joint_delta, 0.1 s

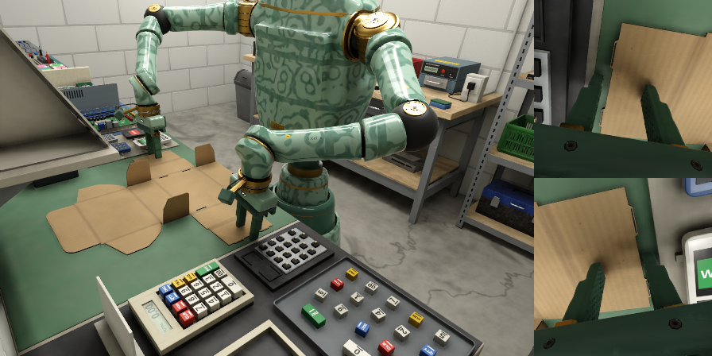R joints 96 49 -122 103 101 -61 73, 443 -245 11, 0 12 -99, -3 -99 -12, 40. L joints 64 51 -78 100 98 -88 72, 459 245 11, 0 -13 -99, -3 -99 13, 40. Torso joints 322. Base. Camera 889 765 504, -60 -65 -47, -75 66 5

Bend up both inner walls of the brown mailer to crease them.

R498498500496503500498501 L497499498502495503505501 B500500500
